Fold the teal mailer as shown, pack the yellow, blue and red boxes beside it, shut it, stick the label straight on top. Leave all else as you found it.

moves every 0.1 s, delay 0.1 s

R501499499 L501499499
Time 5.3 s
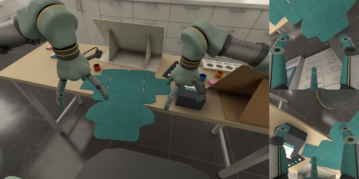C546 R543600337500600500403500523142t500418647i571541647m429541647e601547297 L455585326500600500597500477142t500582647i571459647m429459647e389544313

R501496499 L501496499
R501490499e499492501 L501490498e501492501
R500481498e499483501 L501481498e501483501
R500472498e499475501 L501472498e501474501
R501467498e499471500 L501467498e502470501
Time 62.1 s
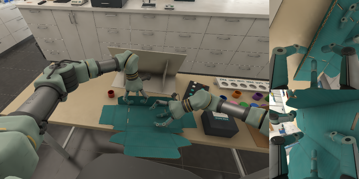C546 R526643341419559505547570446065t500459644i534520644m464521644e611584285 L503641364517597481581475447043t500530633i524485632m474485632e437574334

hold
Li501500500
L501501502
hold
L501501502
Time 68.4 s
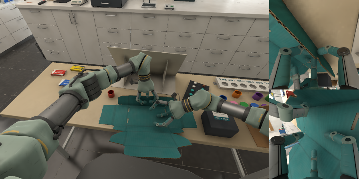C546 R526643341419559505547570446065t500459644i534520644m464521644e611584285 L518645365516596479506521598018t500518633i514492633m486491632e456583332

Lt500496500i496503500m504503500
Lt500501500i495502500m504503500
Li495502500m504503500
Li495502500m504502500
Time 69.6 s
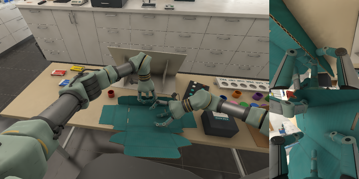C546 R526643341419559505547570446065t500459644i534520644m464521644e611584285 L518645365516596478506521598001t500513632i505498633m494498632e456583332

Li480511480
Lt500487491m520510482
Li480511481
hold
Li480511480
hold
R502513497
R502503497
R504489497
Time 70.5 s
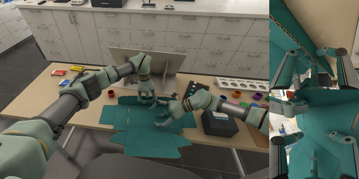C546 R525643341419559505547570446066t500459644i535520644m464521644e611584285 L518645365516596478506521598000t500513632i505498633m494498632e456583332

R511474497
R519462497i526525495e516476494
R521455496i514516496e518473492
R520452496i493494502e516472493
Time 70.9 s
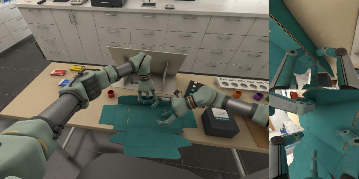C546 R529634339419558504547569445092t500459644i563548640m464521644e616576281 L518645364516596478506521598000t500512632i505498633m494498632e455582330

R512466497i476478505e510482495 L499499497500500500500
R505482498i475476504 L497499497
Ri483481501 L489498500500501500500
Ri491490499 L478497502
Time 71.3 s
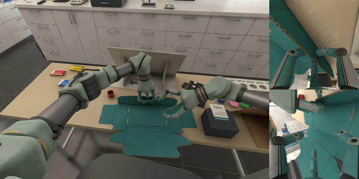C546 R533623339418557503546569445072t500459644i541528645m464521644e619571280 L517645364516596478506521598000t500512631i505498633m494498632e454583331

L471497504500502500500
L469498504500502500500
L469498504500502500500
L470498504500502500500
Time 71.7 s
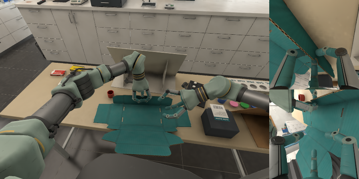C546 R533623339418557503546569445067t500459644i536521644m464521644e619571280 L508644366516596478508521597000t500512631i505498633m494498632e446582331

L470498504500502500500
L470499504500502500500
L470499504500502500500
L470499504500502500500
